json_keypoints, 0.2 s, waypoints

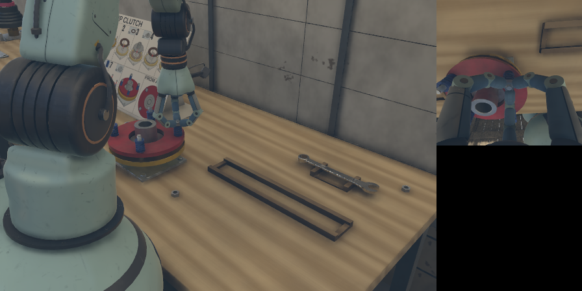R 341 218 106, 0 -1 -100, -55 -83 1, 12, tips 0 -14 132, 12 7 132, -11 8 132. Base. Camera -217 -504 544, 61 63 -48, 72 -70 0
{"arm": {"points": [341.9, 218.6, 225.5, 350.2, 231.1, 105.4, 332.6, 204.5, 105.6], "thumb": [0.0, -14.1, 131.9], "index": [11.8, 7.4, 132.5], "middle": [-11.4, 7.9, 131.8]}, "base": [0.0, 0.0, 0.000]}

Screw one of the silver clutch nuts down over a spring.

{"arm": {"points": [341.3, 219.1, 226.6, 350.7, 230.4, 106.5, 330.8, 206.4, 106.7], "thumb": [0.0, -15.1, 131.9], "index": [12.8, 7.4, 132.5], "middle": [-12.4, 7.8, 131.8]}, "base": [0.0, 0.2, 0.000]}
